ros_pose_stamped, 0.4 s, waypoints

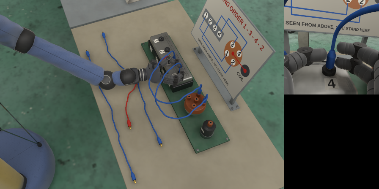R 247 -1076 129, 22 -98 -1, -97 -22 6, 15, tips 0 -20 159, 15 18 160, -15 18 160. Base. Camera -581 -921 1251, 52 2 -85, 3 -100 -1
pose: {position: {x: 0.2475, y: -1.0756, z: 0.1285}, orientation: {x: 0.569, y: -0.428, z: 0.533, w: 0.456}}
gripper: {position: 0.0148}
thumb: {thumb_x: 0.0000, thumb_y: -0.0196, thumb_z: 0.1592}
index: {index_x: 0.0152, index_y: 0.0178, index_z: 0.1604}
middle: {middle_x: -0.0152, middle_y: 0.0176, middle_z: 0.1603}
base: {forward: 0.0000, left: 0.0000, turn_left: 0.000}

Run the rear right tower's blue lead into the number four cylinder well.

pose: {position: {x: 0.2462, y: -1.0754, z: 0.1344}, orientation: {x: 0.554, y: -0.446, z: 0.549, w: 0.439}}
gripper: {position: 0.0140}
thumb: {thumb_x: 0.0000, thumb_y: -0.0188, thumb_z: 0.1588}
index: {index_x: 0.0152, index_y: 0.0171, index_z: 0.1605}
middle: {middle_x: -0.0152, middle_y: 0.0168, middle_z: 0.1605}
base: {forward: 0.0000, left: 0.0002, turn_left: 0.000}
